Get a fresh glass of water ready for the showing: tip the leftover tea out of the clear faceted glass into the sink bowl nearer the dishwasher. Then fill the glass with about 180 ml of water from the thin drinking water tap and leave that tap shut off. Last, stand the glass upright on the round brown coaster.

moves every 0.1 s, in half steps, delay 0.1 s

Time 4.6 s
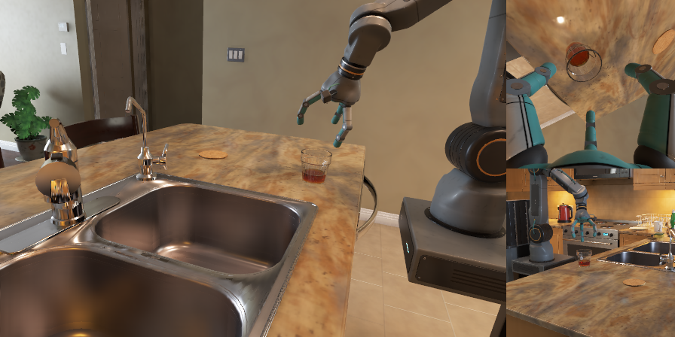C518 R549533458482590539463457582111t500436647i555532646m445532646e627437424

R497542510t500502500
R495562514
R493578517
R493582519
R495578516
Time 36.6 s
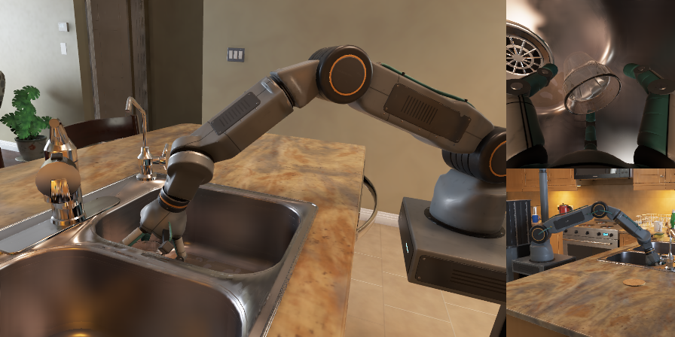C518 R448600402459591509411458519107t500438646i553531647m447531647e540499407

hold
hold
Rt500508500i496498500m503498499
hold
Ri496498500m503498500
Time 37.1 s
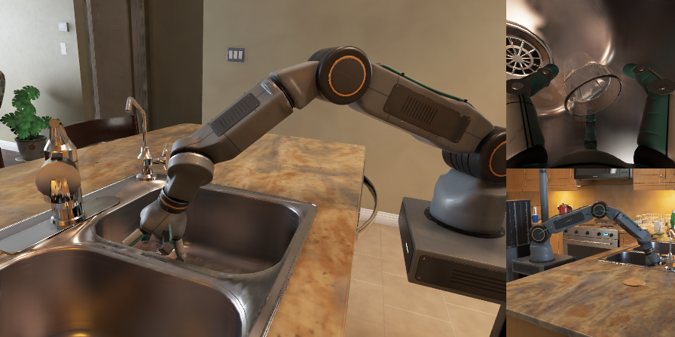C518 R448600402459591509411458519102t500442647i552530647m449530647e539500407

Rt500501500i496497500m505497500
Ri496497500
Rt500495500i496497500m504497500
Ri496498500m504497500
Ri496498500m504497500
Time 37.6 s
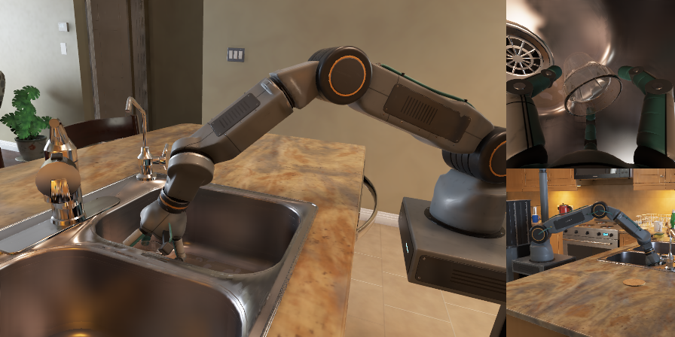C518 R448600402459591509411458519092t500443647i546526647m454526647e539500407

Ri496498500m505498500
Ri496498500m505498500
Ri496498500m505498500
Rt500503500i499500500m501500500
Rt500509500i492496499m507496499
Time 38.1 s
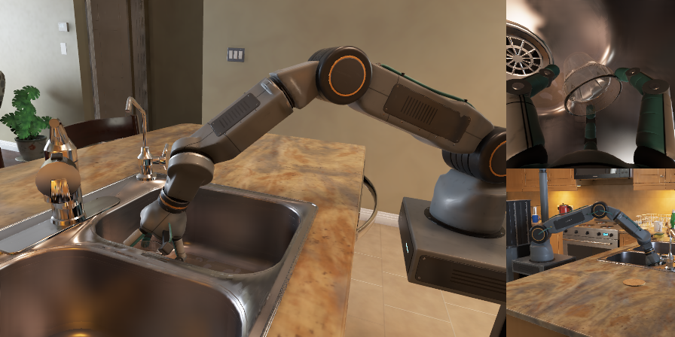C518 R448600402459591509411458519087t500441647i542524647m459524647e539500407

Rt500517499i482490496m517490496
Rt500524497i472484492m528484492
Rt500521497i471485491m529485491
hold
Rt500519497
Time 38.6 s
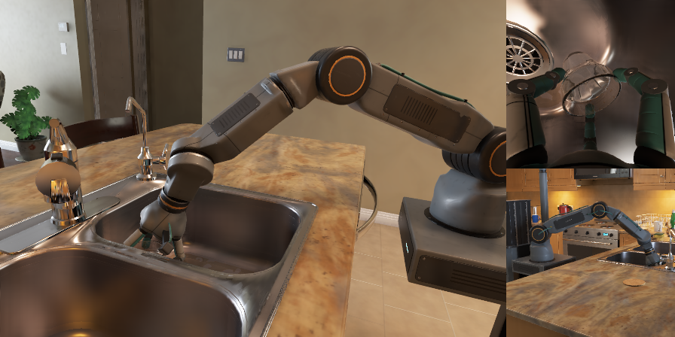C518 R448600402459591509411458519077t500451646i540522646m461521646e539500407

hold
hold
R502490500
R504478500
R506456500498500500500
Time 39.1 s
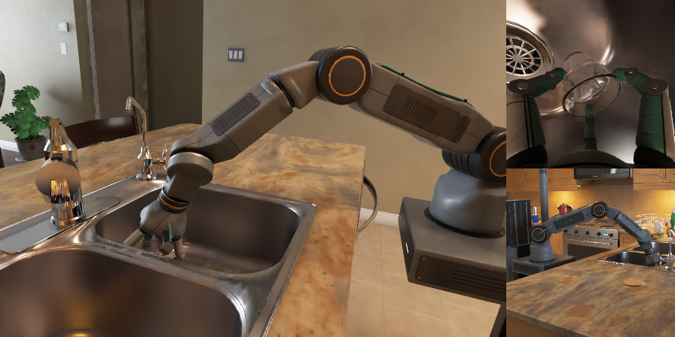C518 R449600402459591509411458519077t500450646i540522646m461521646e539500407

R510430499
R518404501500500498500
R528386504
R543374511500500498500
R558374520i471486492m529487492
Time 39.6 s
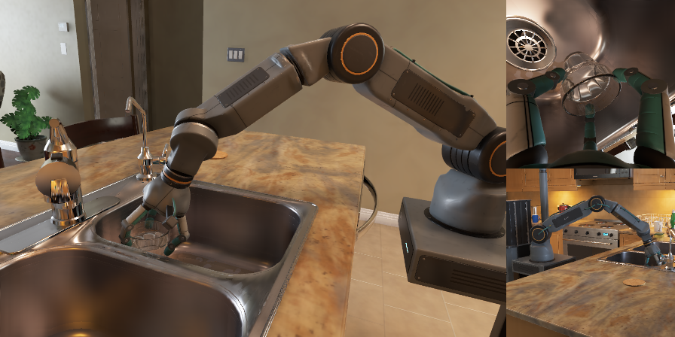C518 R451585402460591509411459519077t500450646i540521646m461521646e543490408

R566374527
R570378531
R571380533
R571386533
R564398529
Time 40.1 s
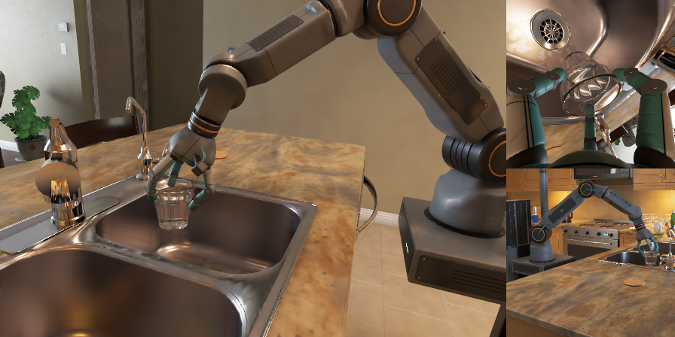C518 R464561407460591509411459519077t500450646i540522646m461521646e557470412

R554414524
R539436517
R527454514
hold
R508484505
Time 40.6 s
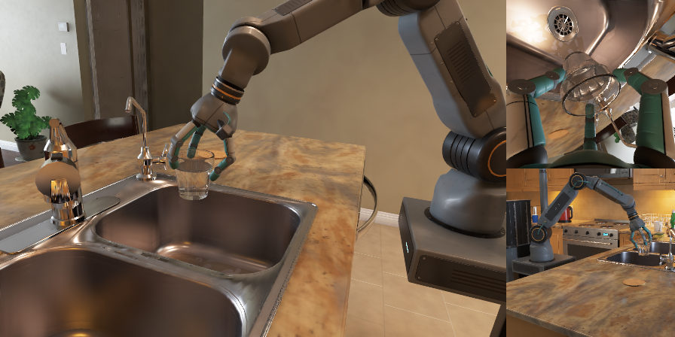C518 R473547411460591509411459519077t500450646i540521646m461521646e569458415

hold
Ri471487491m529488491
hold
hold
R503496510
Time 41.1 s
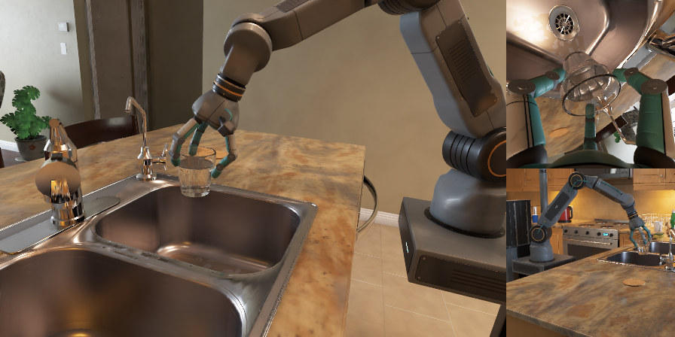C518 R473546411460591509411459519077t500451646i540522646m461521646e570457415

R502496522500504500500
R501496544500508500500
R501494566500512500500
R501494594500516500500
R500494616500520500500
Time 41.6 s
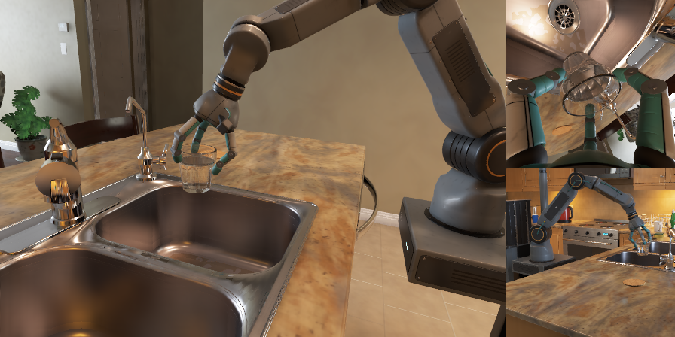C518 R473546418461591510412459523077t500451646i540522646m461521646e570457417

R499496630500524500500
R500496638500526500500
R500496642500526500500i470488491
R500496644500526500500
R500496644500528500500
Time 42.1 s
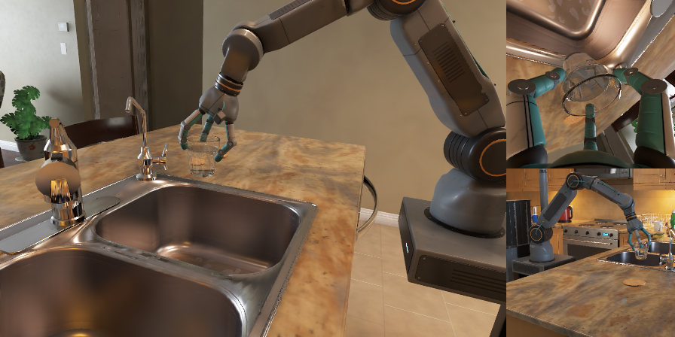C518 R472546445463591516416460537077t500451646i540522646m461521646e568458427

R500494644500528500500
R500494642502526500500
R500494642502526500500
R500494642502526502500
R500496644500526502500
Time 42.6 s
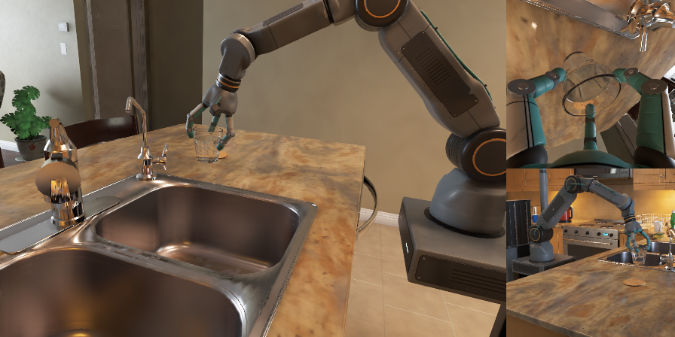C518 R472546473467592523425460552077t500451646i540522646m461521646e565463439

R500496644500528502500
R500496642500526500500
R500494640500526500500
R500494636502526500500m530489491
R501494622502522500500
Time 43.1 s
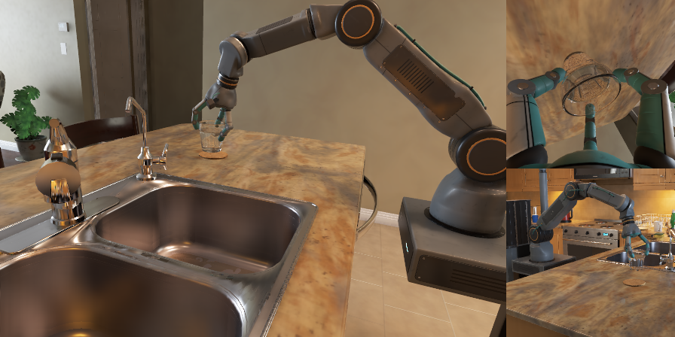C518 R471546502472592528435460565077t500451646i540522646m461521646e561472452

R501496602502520502500
R501496574502514502500
R502496550500510502500
R502494528
hold
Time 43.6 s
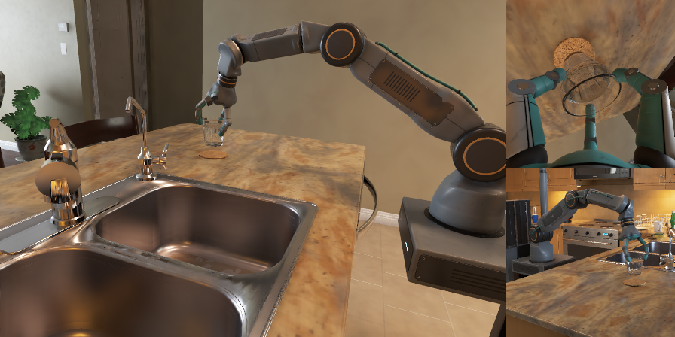C518 R471546520475591532443459572077t500451646i540522646m461522646e556483462

hold
hold
hold
hold
hold
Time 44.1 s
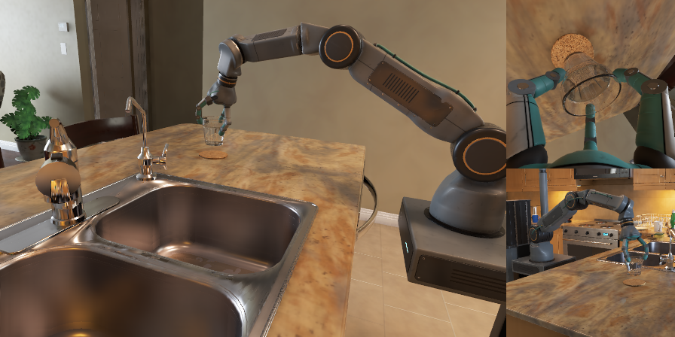C518 R471546521475591532444459572077t500451646i540522646m461522646e556484463

R504494496
hold
hold
hold
hold
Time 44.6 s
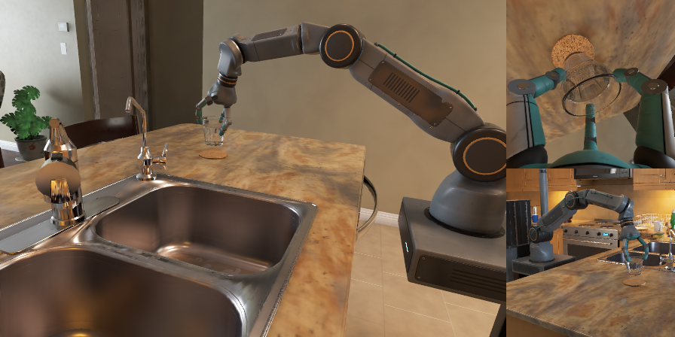C518 R471546521475591532444459572077t500451646i540522646m461522646e556483463

R502502500i469489491
R502510500
R502522500
R502530500
R502532500
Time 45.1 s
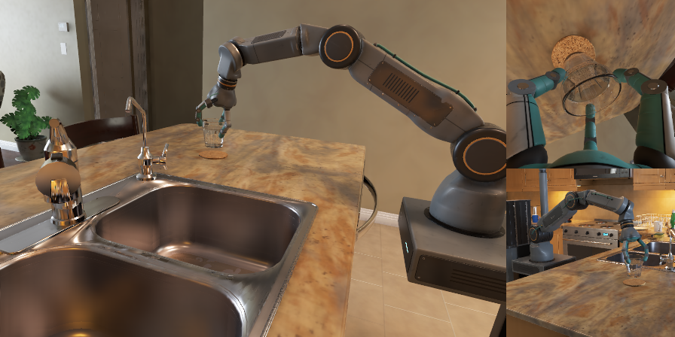C518 R471548521475591532444459572077t500451646i540522646m461522646e556484463

R502530500
R502524500
R504516500
R504510498
hold
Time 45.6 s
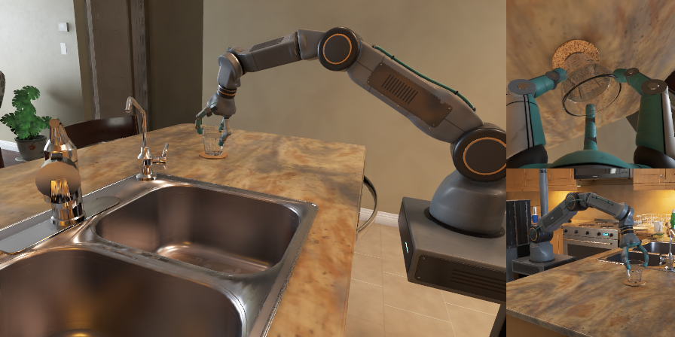C518 R471555521475591532444459572077t500451646i540522646m461522646e555485464

hold
hold
R502500500t500513498i477491495m523490494
Rt500504500i492497499m508497499
Rt500499500i501500500m499500500
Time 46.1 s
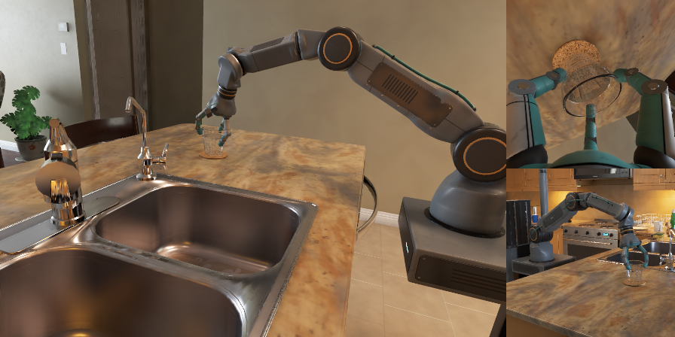C518 R471555521475591532444459572077t500451646i540523646m461522646e555485464

Rt500497500i502501500m497501500
Rt500495500i503502500m496502500
Rt500485500i513508500m486508500
Rt500489500m488508500
Rt500494500i509505500m491506500
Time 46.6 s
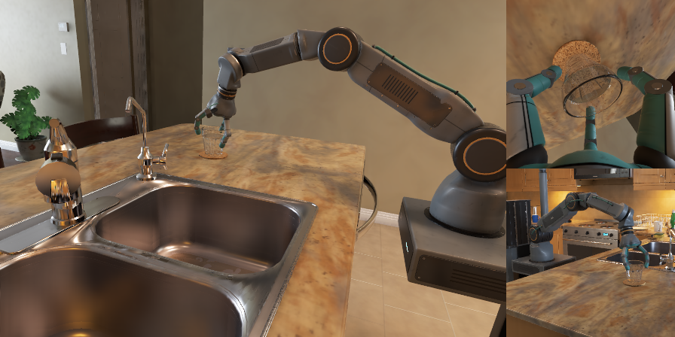C518 R471555521475591532444459572098t500441647i549528647m452527647e555485464

Ri502502500
hold
R502496500
R504486498
R506472496
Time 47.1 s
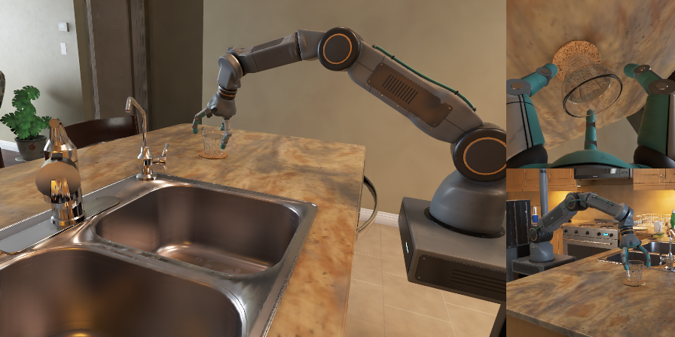C518 R471555521475591532444459572108t500438647i553531647m446531646e555485464

R509446491
R513418487
R517392481
R518374477
R520374476
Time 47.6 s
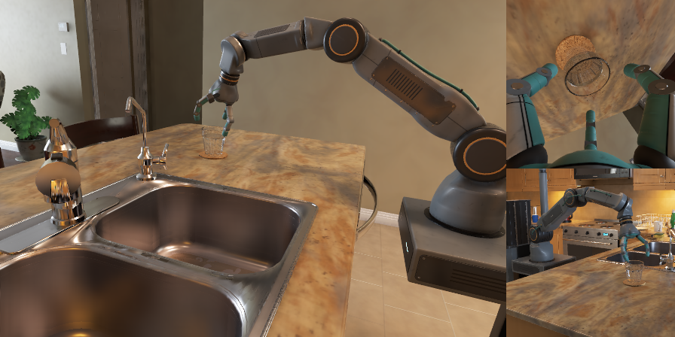C518 R473541518474591532444459572108t500438647i553531647m446531646e558480462

R519382479
R515408483
R511436489
R506464494
R504480498
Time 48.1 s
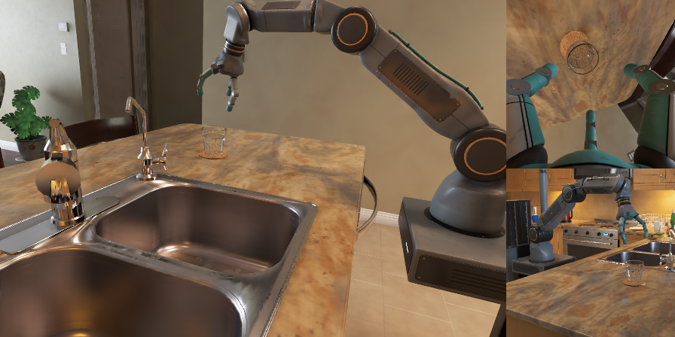C518 R475522515474591532444459572108t500438647i553531647m446531646e561475459

hold
R502496500
hold
hold
hold
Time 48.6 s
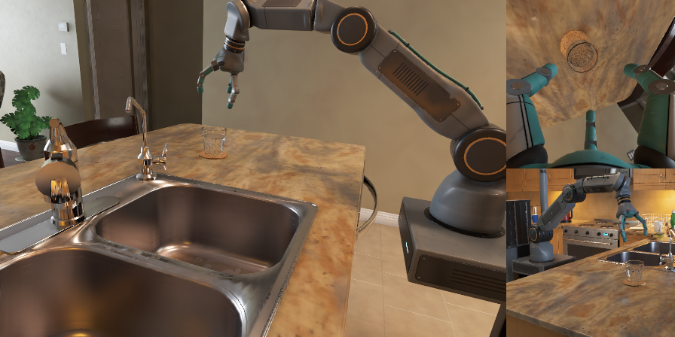C518 R476521515475591532444459572108t500438647i553531647m446531646e561475459

hold
hold
hold
hold
hold
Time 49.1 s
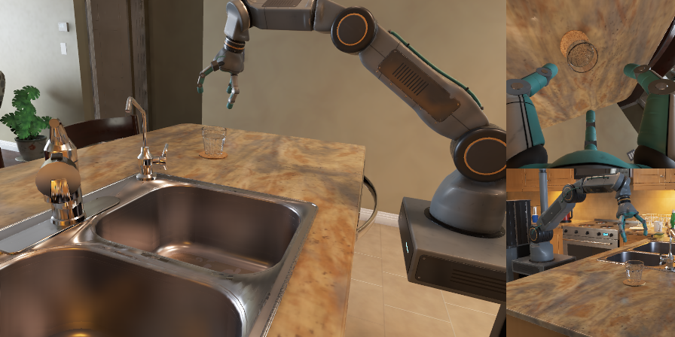C518 R476521515475591532444459572108t500438647i553531647m446531646e561475459

hold
hold
hold
hold
hold
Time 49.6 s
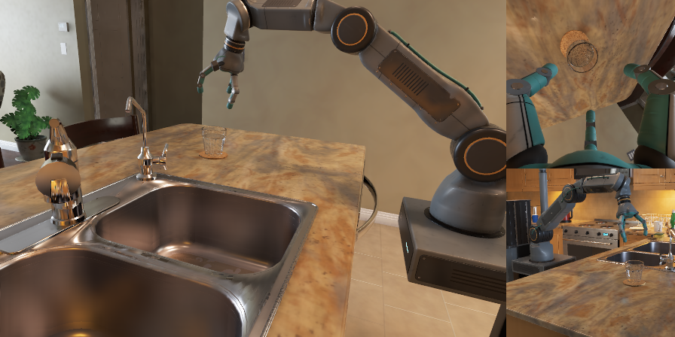C518 R476521515475591532444459572108t500438647i553531647m446531646e561475459

hold
hold
hold
hold
hold
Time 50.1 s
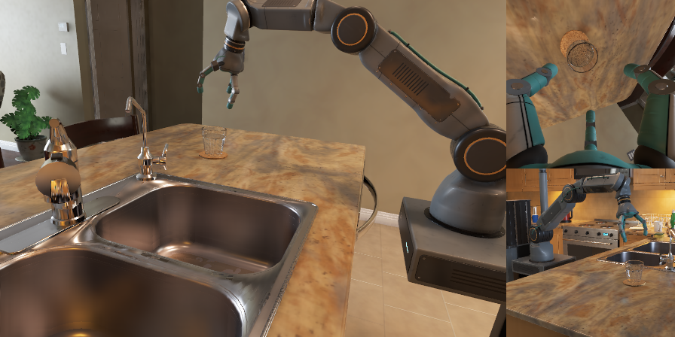C518 R476521515475591532444459572108t500438647i553531647m446531646e561475459

done
